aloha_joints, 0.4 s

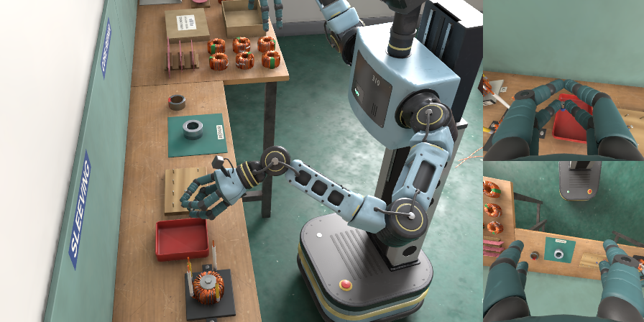R joints -24 147 68 81 -39 115 139, 372 -176 1193, 0 0 -100, 0 100 0, 112, tips 19 -66 131, 19 66 131, -19 66 131, -19 -66 131. L joints 60 48 -49 101 31 -59 135, 684 242 968, 90 -4 -42, -5 -100 0, 0, tips 19 7 130, 19 -6 130, -19 -10 131, -19 8 132. Torso joints 561. Base. Camera 792 1031 1817, -21 -71 -67, -96 29 -1
[1.052, 0.843, -0.861, 1.758, 0.538, -1.035, 2.349, 0.00, 0.019, 0.007, 0.130, 0.019, -0.006, 0.130, -0.019, -0.010, 0.131, -0.019, 0.008, 0.132, -0.422, 2.558, 1.183, 1.421, -0.678, 2.002, 2.421, 1.00, 0.019, -0.066, 0.131, 0.019, 0.066, 0.131, -0.019, 0.066, 0.131, -0.019, -0.066, 0.131, 0.561, 0.000, 0.000, 0.000]

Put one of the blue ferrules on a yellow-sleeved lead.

[1.118, 0.891, -0.819, 1.549, 0.619, -0.972, 2.233, 0.00, 0.019, 0.005, 0.129, 0.019, -0.003, 0.128, -0.019, -0.003, 0.128, -0.019, 0.001, 0.128, -0.422, 2.558, 1.183, 1.421, -0.678, 2.003, 2.421, 1.00, 0.019, -0.066, 0.131, 0.019, 0.066, 0.131, -0.019, 0.066, 0.131, -0.019, -0.066, 0.131, 0.561, 0.000, 0.000, 0.000]
